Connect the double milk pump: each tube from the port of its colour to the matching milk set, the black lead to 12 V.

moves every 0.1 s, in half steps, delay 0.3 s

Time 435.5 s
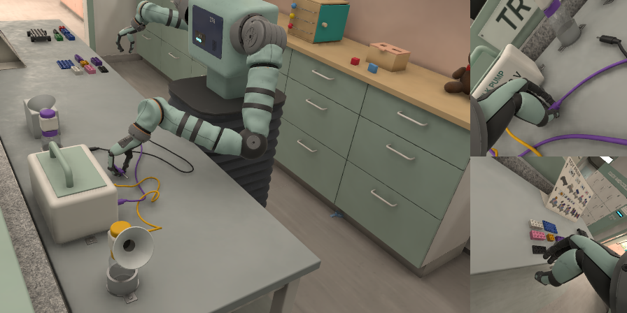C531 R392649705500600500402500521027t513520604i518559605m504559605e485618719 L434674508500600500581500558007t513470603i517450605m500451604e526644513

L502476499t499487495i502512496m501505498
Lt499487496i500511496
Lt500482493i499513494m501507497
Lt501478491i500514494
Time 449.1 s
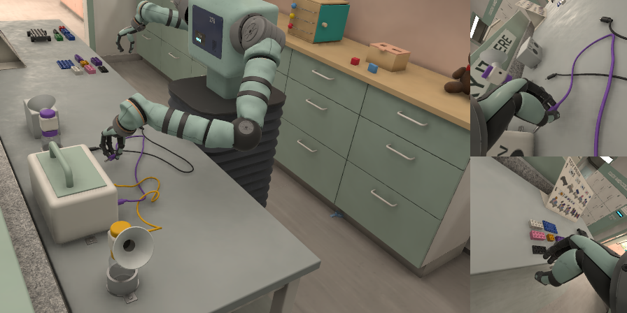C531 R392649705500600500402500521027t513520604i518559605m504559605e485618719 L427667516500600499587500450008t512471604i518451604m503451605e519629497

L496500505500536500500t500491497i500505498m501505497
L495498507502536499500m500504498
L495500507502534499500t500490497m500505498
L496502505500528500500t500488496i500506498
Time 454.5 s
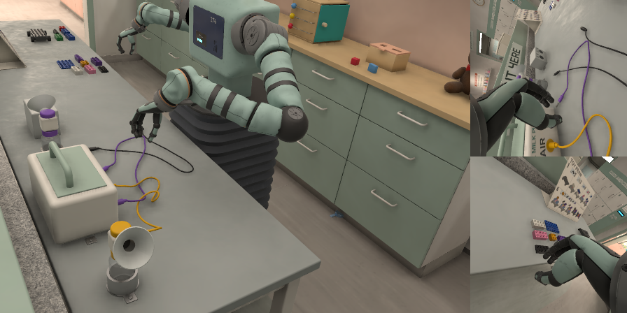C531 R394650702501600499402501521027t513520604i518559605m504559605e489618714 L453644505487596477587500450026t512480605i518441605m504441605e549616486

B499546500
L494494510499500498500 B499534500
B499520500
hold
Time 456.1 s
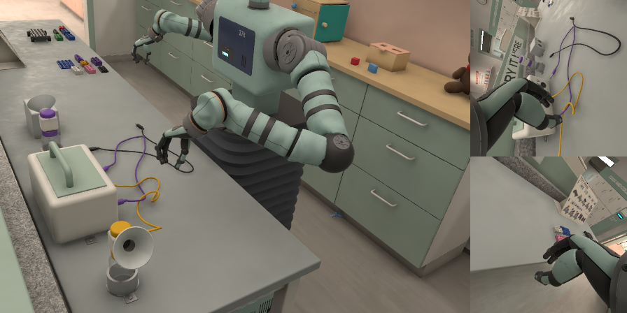C531 R415649674500600500402500521027t513520604i518559605m504559605e509618688 L474644477487597478587500450026t512480605i518441605m504441605e568615459

L527490435501480511500
L532488426502478513500e554492518
L532488421502476513500e548496520
L529490425501476511500e540496518
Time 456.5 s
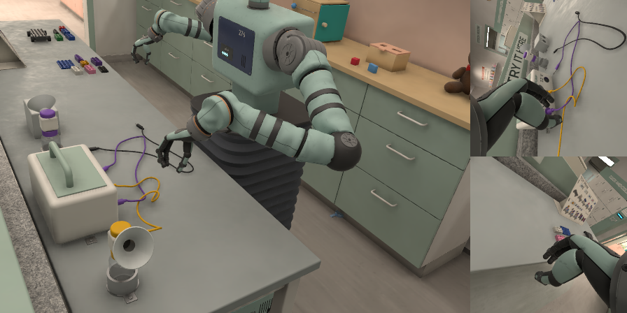C531 R415649674500600500402500521027t513520604i518559605m504559605e509618688 L477643471485596477590504456026t512480605i518441605m504441605e574614460

L525490435500480509500e532498515
L520492452499486507500
L514494466498490505500
L507496483499494503500
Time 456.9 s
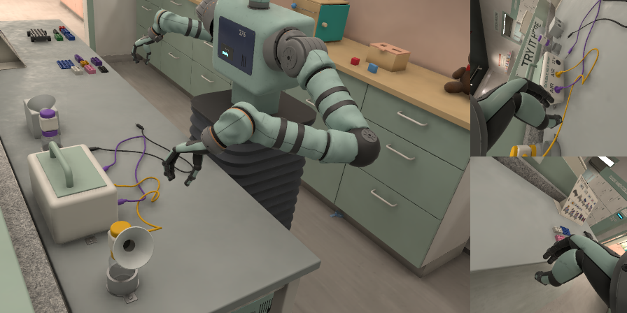C531 R415649674500600500402500521027t513520604i518559605m504559605e509618688 L484641452480595476596514474026t512480605i518441605m504441605e586612464

hold
hold
L498498501
hold
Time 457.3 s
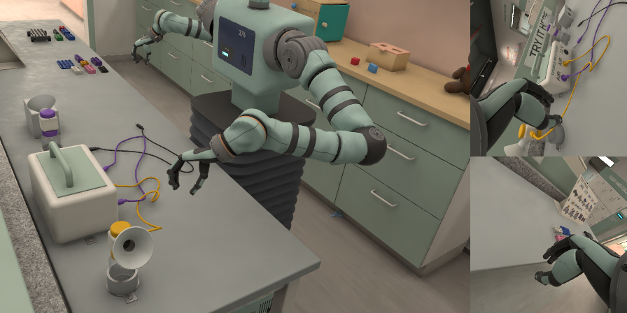C531 R415649674500600500402500521027t513520604i518559605m504559605e509618688 L487640446478594474597517480026t512480605i518441605m504441605e588612466

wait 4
L498496501
hold
hold
hold
R499500498
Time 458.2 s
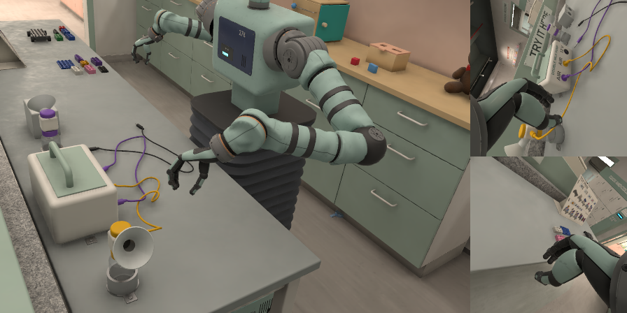C531 R415649674500600500402500521027t513520604i518559605m504559605e509618688 L486640446478594474597517480026t512480605i518441605m504441605e588612465

R495508485497494499500
R487522462492484497500e482524491
R480538434488472495500e469542482
R472548404484462495500e453554474
R466552371480450497500e438560466
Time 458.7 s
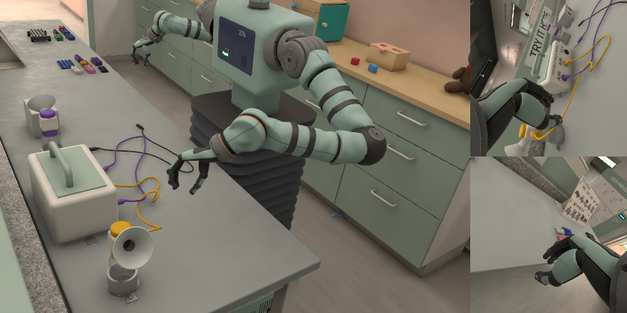C531 R414652670501600497401502515027t513520604i518559605m504559605e507620687 L486640446478594474597517480026t512480605i518441605m504441605e588612465

R462552337477436498500e423568454
R464542305475424504500e408572439
R471526279474414511500e398568427
R482508262473408518500e388560413
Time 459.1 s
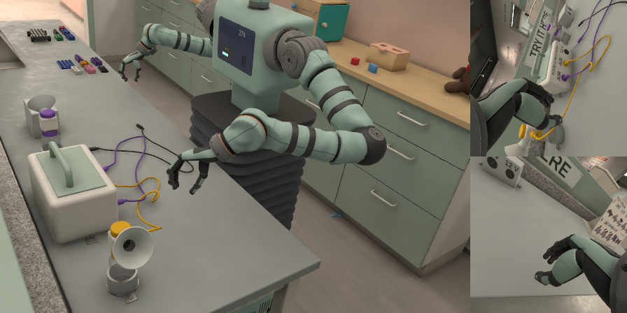C531 R408662647507599487401505484027t513520604i518559605m504559605e498630682 L486640446478594474597517480026t512480605i518441605m504441605e588612465

R498494254476402523500e383548398
R520488257480400526500e383534385
R539482267484400531500e386518376
R553476282488400533500e391500369
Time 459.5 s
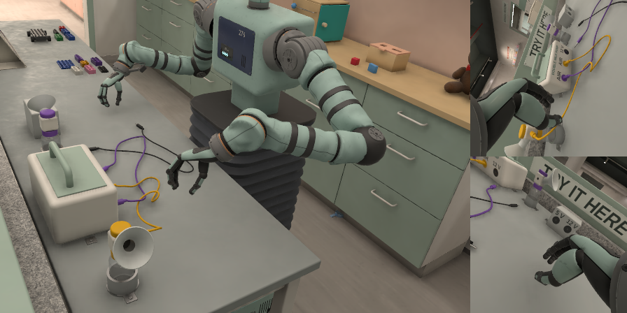C531 R403667591511596475440486421026t513520604i518559605m504559605e469647660 L486640446478594474597517480026t512480605i518441605m504441605e588612465

R565468305490402539500e400480369
R571464331490406543500e412466376
R571466358492412542500e423454384
R565468386494420541500e435448394
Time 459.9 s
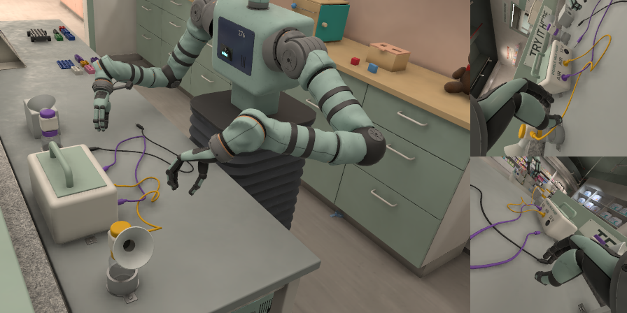C531 R411664548508596474506473404026t513520604i518559605m504559605e450648640 L486640446479594474597517480026t512480605i518441605m504441605e588612465

R554472412496430540500e451446408
R545478434498440535500e463448422
R532482452498454528500e472454440
R520488469500466522500e482464455
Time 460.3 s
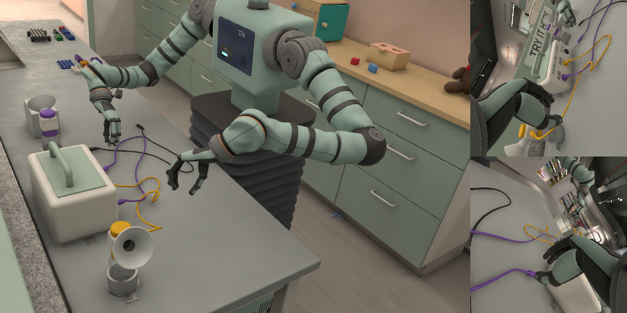C531 R427657516493595470574485434026t513520604i518559605m504559605e431636609 L486640446478594474597517480026t512480605i518441605m504441605e588612465

R513490482500478513500e490476471
R505494493499490507500e495488487
hold
hold
